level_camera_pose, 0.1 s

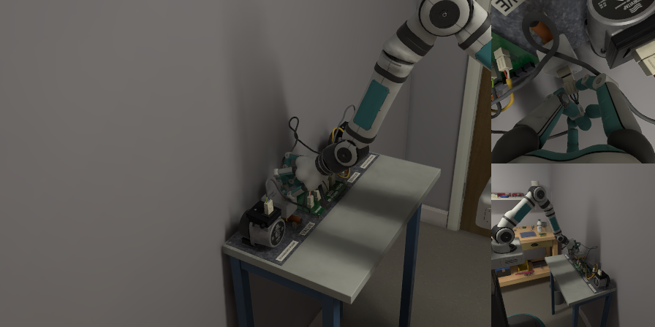R 37 878 1303, -66 64 39, -59 -77 24, 39, tips 0 28 99, 16 -2 143, 16 22 108, -16 22 108, -17 -7 145. Base. Camera 1010, -5 52 85, 100 9 0
R509720576434564539441423524039t500500500i500500500m500500500r500500500l500500500 B500500500

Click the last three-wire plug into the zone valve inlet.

R509720576434564539440424524039i487499493m500500501r500501501l514504492
